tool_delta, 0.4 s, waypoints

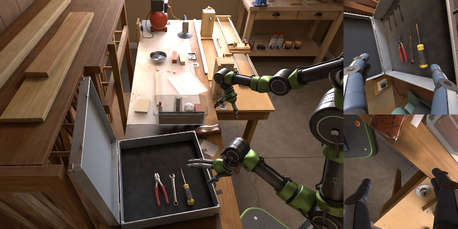R 350 1022 1099, 0 100 0, -73 0 69, 126, tips 0 -75 146, 12 74 147, -12 74 147. L 137 924 589, -73 66 18, 64 75 -17, 126, tips 0 75 145, 12 -74 147, -12 -74 147. Camera 1108, 1 69 72, 100 -1 0

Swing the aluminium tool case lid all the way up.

R500500500500500500500 L546561504499493493500t500500500i500500499m500499500
